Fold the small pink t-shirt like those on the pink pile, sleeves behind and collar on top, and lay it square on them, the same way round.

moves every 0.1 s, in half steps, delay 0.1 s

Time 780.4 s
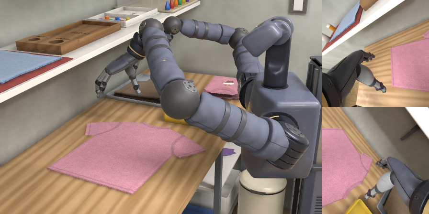C523 R488639669500600500400500501096t515488623i521606624m504606625r487607622l472604602e585611697 L472618562500600500600500499096t515512623i521394624m504394625r487393622l472396602e516595487

hold
B500500495
B500500483
B500500467
R504500504 L502500504 B500500452
B500500440
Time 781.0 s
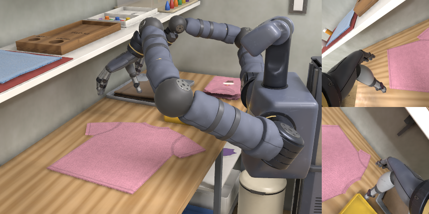C523 R495639676500600500400500508096t515488623i521606624m504606625r487607622l472604602e591611697 L472618571500600500600500492096t515512623i521394624m504394625r487393622l472396602e513595492

L502498504 B500500432
R502500500 L502498502 B500500429
B500500431
B500500436
B500500445
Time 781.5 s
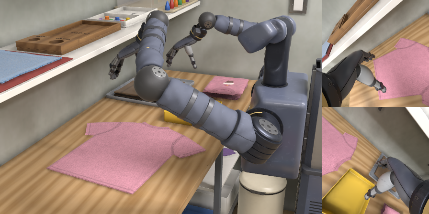C523 R528639700500600500405500532096t515488623i521606624m504606625r487607622l472604602e625611697 L479618604500600500595500468096t515512623i521394624m504394625r487393622l472396602e499595516

B500500457
R498498498 B500500473
R496498498 L496500496 B500500489
R494498498 L496500494
hold
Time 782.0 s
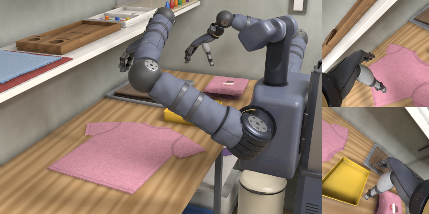C523 R544639708500600500410500543096t515488623i521606624m504606625r487607622l472604602e644611692 L484618618500600500590500457096t515512623i521394624m504394625r487393622l472396602e493595531

R500500498
hold
hold
hold
hold
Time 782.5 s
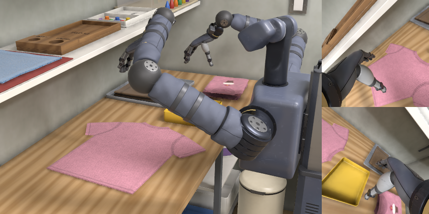C523 R543639707500600500410500543096t515488623i521606624m504606625r487607622l472604602e643611692 L484618617500600500590500457096t515512623i521394624m504394625r487393622l472396602e493595531

R506500502500504500500
R514500507500508500500
R519498511502512500500
R525498516502514500500
R531498520502518500500
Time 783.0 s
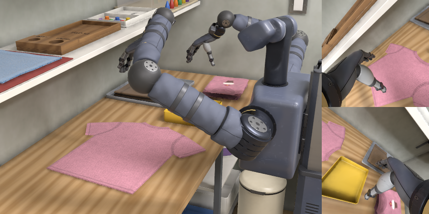C523 R546639709500600501413499549096t515488623i521606624m504606625r487607622l472604602e644613692 L484618617500600500590500457096t515512623i521394624m504394625r487393622l472396602e493595531

R536498523502522502500
R542498527502526502500
R546498529502530500500e484592521
R550498532502532498500e462610523
R552498532502532500500e455602517
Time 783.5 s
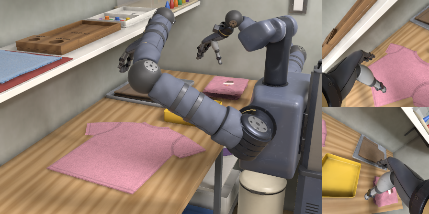C523 R557638716498600502426497568096t515488623i521606624m504606625r487607622l472604602e645630696 L484618617500600500590500457096t515512623i521394624m504394625r487393622l472396602e493595531

R554500534502534500500
R558500534502534498500e494538498
R558498532502534498500e508516495
R556496532502534500500e517510493
R556496534502534500500e510514495
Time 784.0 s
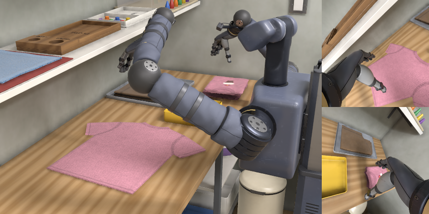C523 R572638725498600504451496587096t515488623i521606624m504606625r487607622l472604602e639648697 L484618617500600500590500457096t515512623i521394624m504394625r487393622l472396602e493595531

R554496536504534498500e517504493
R554498534504534498500e529492490
R554498534502534500500e535486488
R552496532502532500500e529488490
R548496531502530500500e527486490
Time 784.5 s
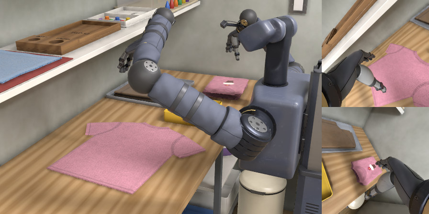C523 R586637734499600506480494598096t515488623i521606624m504606625r487607622l472604602e645649695 L484618617500600500590500457096t515512623i521394624m504394625r487393622l472396602e493595531

R542498527502528500500e527486490
R538498523502524500500e521488491
R533498520502520500500e517490493
R527498516502516500500e510492495
R519500511502512498500e508494497
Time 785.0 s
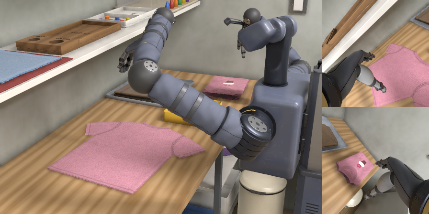C523 R597637741500600508503492600096t515488623i521606624m504606625r487607622l472604602e651645692 L484618617500600500590500457096t515512623i521394624m504394625r487393622l472396602e493595531

R515498509502510500500e504496498
R508500505e504498498
R502498502500502500500e500498500
hold
hold
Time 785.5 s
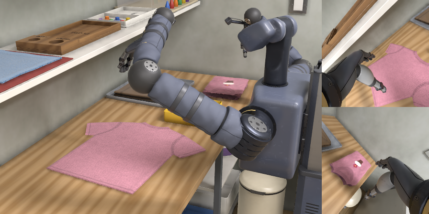C523 R600636743500600509509491599096t515488623i521606624m504606625r487607622l472604602e652644692 L484618617500600500590500457096t515512623i521394624m504394625r487393622l472396602e493595531

hold
R500502498
Re504496496 Le498496498
Re506492496 L500502500e494492498
R500500500e506490494 Le494488498
Re509490493 Le492488495
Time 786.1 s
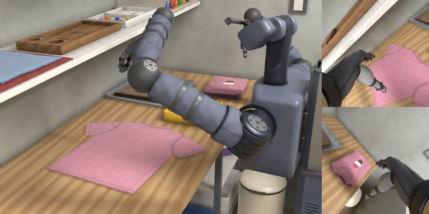C523 R600636743501600509509491599096t515488623i521606624m504606625r487607622l472604602e653644691 L484618617500600500590500457096t515512623i521394624m504394625r487393622l472396602e493594530

Re511488493 Le492486495
Re511486491 Le492482495
Re513484489 Le490480495
Re513480487 Le490478495
Re515478487 Le490478495
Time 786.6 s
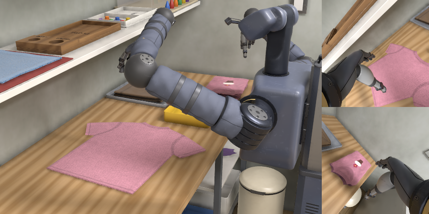C523 R600636743501600509509491599096t515488623i521606624m504606625r487607622l472604602e655640689 L484618617500600500590500457096t515512623i521394624m504394625r487393622l472396602e491590529

Re513478487 Le490478495
Re513478487 Le490478497
Re513476487 Le490478497
Re513474485 Le492478497
Re513474487 Le492478497
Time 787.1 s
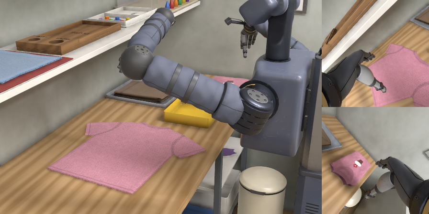C523 R600637743501600509509491599096t515488623i521606624m504606625r487607622l472604602e659634686 L484618617500600500590500457096t515512623i521394624m504394625r487393622l472396602e488584529

Re511476487 Le492478497
Re511474487 Le492478497
Re511472487 Le494478500
Re509476489 Le494482500
Re507480490 L500498498e496486500
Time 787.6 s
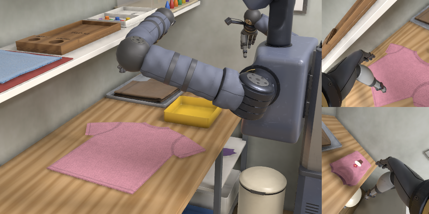C523 R600637743501600509509491599096t515488623i521606624m504606625r487607622l472604602e662627682 L484619617500600500590500457096t515512623i521394624m504394625r487393622l472396602e486578528

R500498500e504484494 Le496488500
Re502488496
L500498500
hold
hold
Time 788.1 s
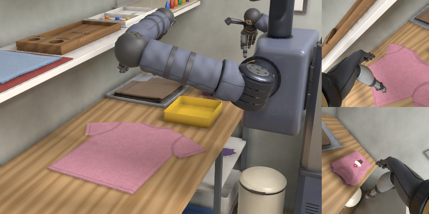C523 R600637743501600509509491599096t515488623i521606624m504606625r487607622l472604602e663623680 L484619617500600500590500457096t515512623i521394624m504394625r487393622l472396602e486575528

hold
hold
hold
Re492512499
Re484526501
Re480534501
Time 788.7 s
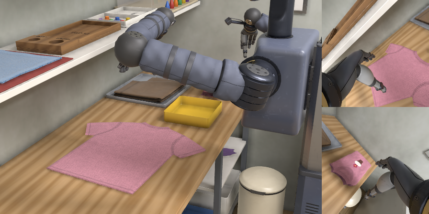C523 R600636743501600509509491599096t515488623i521606624m504606625r487607622l472604602e663624680 L484618617500600500590500457096t515512623i521394624m504394625r487393622l472396602e486575528

Re478536500
Re476534500
Re474534500
Rt500501501i500499501m500498500r500498500l500499501e472536500 Lt500499500i500501500m500502500r500502500l500501501
R494500498500498500500t500510501i500490501m500490500r500490500l500493504 L500502496500502500500t500490501i500510501m500510500r500510500l500507504
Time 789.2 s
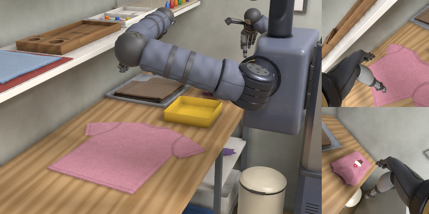C523 R600637743501600509509491599096t515488623i521606624m504606625r487607622l472604602e657633680 L484618617500600500590500457096t515512623i521394624m504394625r487393622l472396602e486575528

R484502495500496500500t500512501i500487501m500488500r500488500l500492504 L499502490t500488501i500513501m500512500r500512500l500508504
R474504492500494500500t500514501i500487500m500488500r500488500l501492504 L499502484500504500500t500486501i500513501m500512500r500512500l501508504
R467506490498494500500t500513500i500488500m500488500r500488500l501492503 L501504480500508500500t500487500i500512500m500512500r500512500l501508503
R461508487498492500500t500512500i500488500m500488500r500488500l500492503 L500506478500508500500t500488500i500511500m500512500r500512500l500508503
R457508485500492500500t500512500i500488500m500488500r500488500l500490502 L500508476500508500500t500488500i500510500m500512500r500512500l500510502
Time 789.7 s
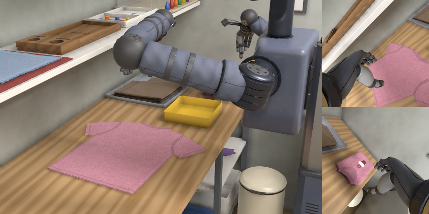C523 R594638741500600508505492600065t515507624i521586625m504588625r488588622l473592608e654635682 L484619614500600500588500453065t515493624i521414626m504412625r488412622l473408608e485576524

R451510483500490500500t500501500i500499500m500499500r500494500l500491501 L500510472500510500500t500499500i500501500m500501500r500506500l500509501
R445512480498488500500t501512499i500495500m500498500r500495500l500492500 L500510468500512500500t500488499i500506500m500502500r500505500l500508500
R440512476498486500500t500502500m500495500r500496500l500498499 L499512464500512500500t500498500m500505500r500504500l500502500
R436514473498486500500t500503500m500495500l500497500 L499514462500514500500t500497500m500505500l500503500
R430516471498484500500i500499500m500498500 L499516460500516498500m500502500
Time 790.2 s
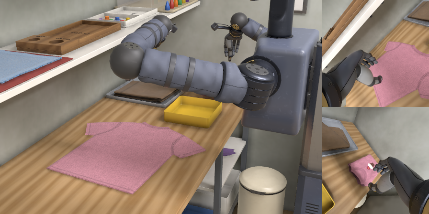C523 R579641736500600507494493600044t515518624i521576625m504578625r488577622l473580609e650631686 L484622606500600500583500445044t515482624i521424626m504422625r488423622l472419610e484579514

R426518469498482500500t500514498i500493499m500498499 L499518458500516498500t501486498i500508499m500502499e504514442
R422518462498482500500t500501500i500499500m500499500l500499500 L499520454500518500500t500499500i500501500m500501500e508514440
R421518458498480500500i500502500m500498500 L499522452500518500500i500498500m500502500
R429518459498482502500e472434528 L499522456500518500500
R441516462498484502500e469460520 L499520462500516500500
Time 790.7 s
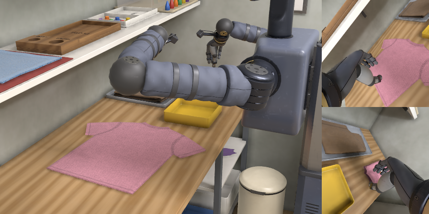C523 R559646726501600505477495597040t515520624i521575625m504576625r488576622l473578609e645617694 L484627594500600500573500432040t515480624i521426625m504424625r488424622l473422610e485584499

R448516464496484502500 L500520466500516500500
R445518460496482502500 L501522464500518500500
R439524450496480500500 L501526458500520500500
R440522444498478500500 L499530456500520500500
R446520440498478500500 L497532456500520500500
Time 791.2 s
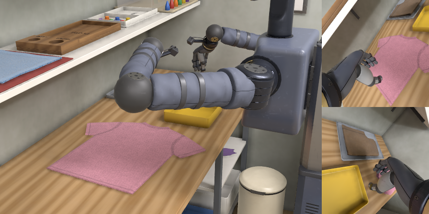C523 R543652715500600502462498592042t515519624i521576625m504575625r488576622l472578609e633622696 L484634584499600500561501420041t515481624i521425625m504425625r488424622l473422610e489590484

R458520441498478500500 L497532458500520500500
R468522442498478500500 L501532460500522500500
R478524440498478500500 L501534462498522498500
R486522437496478500500 L499534464500520498500
R493522433498478500500 L498536466500520500500
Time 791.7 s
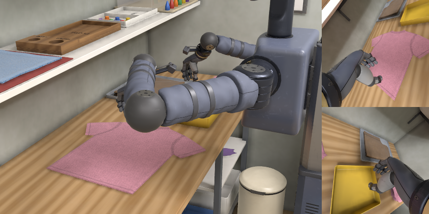C523 R534657698500600501443499582042t515519624i521576625m504575625r488576622l472578609e624632695 L483643573500600500544500410041t515481624i521425625m504425625r488424622l473422610e496595471

R497520430498478500500 L500536466500522500500
R499518424500478500500 L500536470500522500500
R502518420500478500500 L498536472500522500500
R502518414498478500500 L498538472500522500500
R500516412498478500500 L498538474500520500500
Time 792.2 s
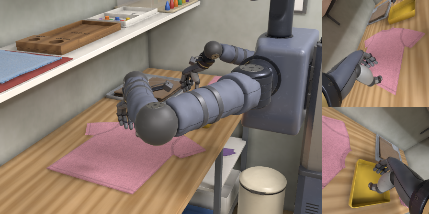C523 R533663678500600500428500569042t515519624i521576625m504575625r488576622l472578609e623637693 L483653564500600500525500403041t515481624i521425625m504425625r488424622l473422610e503599463

R500516408500478500500 L500540476500520500500
R501518406500478500500e469532484 L500540478500522500500
R503518406500478500500 L499540480500522500500
R502518408500478500500 L497540482500522500500
R502520412498478500500 L497540484500520500500e500500498
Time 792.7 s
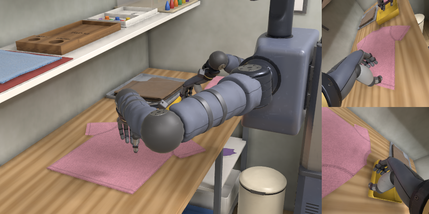C523 R534667653500600500415500553042t515519624i521576625m504575625r488576622l472578609e616646688 L483663558500600500505500400041t515481624i521425625m504425625r488424622l473422610e506602460

R502522416498480500500 L497540484500520500500e498500502
R501524426500480498500 L495540488500518502500e496508506
R501526434500482498500 L497542490500518500500
R502526442500484500500 L495538490500516500500
R504524448498486500500 L495536490500516500500
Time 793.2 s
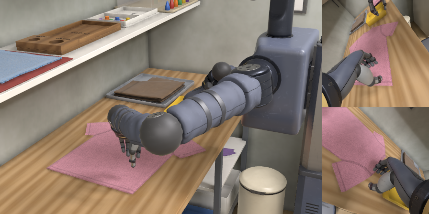C523 R534674633501600500407500536042t515519624i521576625m504575625r488576622l472578609e607655680 L482675554500600500488500401041t515481624i521425625m504425625r488424622l473422610e505604460

R505526454498490500500 L497532492500514500500
R505530460500492500500 L496530496500512500500
R504532466500494500500 L496528496500510500500
R504530472500494502500 L496526496500510502500
R504528476500494502500 L496522498500510502500
